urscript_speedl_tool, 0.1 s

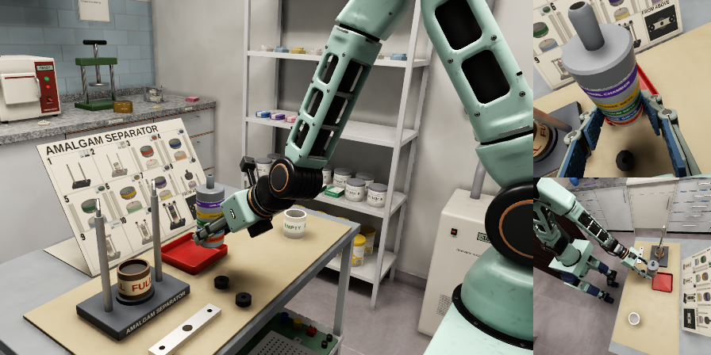R -95 396 764, -54 64 55, 71 0 70, 57. Base. Camera 502, 1 33 94, 100 -4 0

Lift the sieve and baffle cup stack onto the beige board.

speedl(in_tool([0.040, 0.151, 0.111, -0.22, 0.05, 0.08]), a=5)
rq_move(164)
set_base([0.000, 0.000, 0.00])
